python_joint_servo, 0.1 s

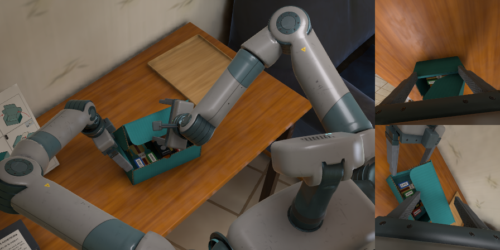R joints 110 9 -120 121 -132 79 64, 630 8 213, 75 0 -66, 57 -50 65, 100. L joints 93 35 -112 86 112 -53 -48, 668 134 89, 0 -39 -92, 100 0 0, 120. Torso joints 698. Base. Camera -269 496 1420, 54 -35 -77, -50 -87 5
right.servo_j([1.921, 0.151, -2.097, 2.104, -2.312, 1.376, 1.123])
right.gripper.move(0.100)
left.servo_j([1.628, 0.603, -1.958, 1.507, 1.956, -0.929, -0.840])
left.gripper.move(0.120)
torso.move(0.698)
base.move(0.000, 0.000, 0.000)

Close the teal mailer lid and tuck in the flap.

right.servo_j([1.889, 0.141, -2.118, 2.087, -2.349, 1.379, 1.135])
left.servo_j([1.619, 0.592, -1.970, 1.504, 1.939, -0.918, -0.831])
torso.move(0.697)
